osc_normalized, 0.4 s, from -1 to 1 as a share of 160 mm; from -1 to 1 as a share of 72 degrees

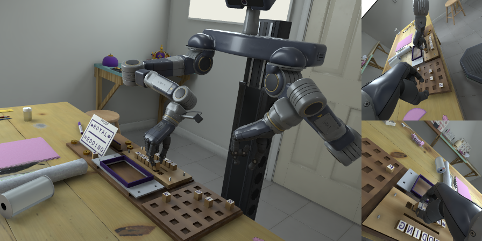R 465 24 65, 0 0 -100, 100 0 0, 6, tips 15 33 124, 15 62 125, 6 45 64, -10 41 57, -22 41 52. L 416 331 184, 0 0 -100, -31 95 0, 13, tips 15 -27 124, 15 -67 126, 7 -44 74, -10 -40 66, -21 -39 59. Base. Camera 1062 742 530, -66 -69 -32, -74 66 10

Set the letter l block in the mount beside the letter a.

[-0.010, 0.001, -0.023, -0.007, -0.021, -0.008, 1.00, 0.000, 0.000, 0.000, 0.000, 0.000, 0.000, 0.000, 0.000, 0.000, 0.000, 0.000, 0.000, 0.000, 0.000, 0.000, 0.000, 0.000, 0.000, 0.000, 0.000, 0.000, 0.72, 0.000, 0.000, 0.000, 0.000, 0.000, 0.000, 0.000, 0.000, 0.000, 0.000, 0.000, 0.000, 0.000, 0.000, 0.000, 0.000, 0.000, 0.000]
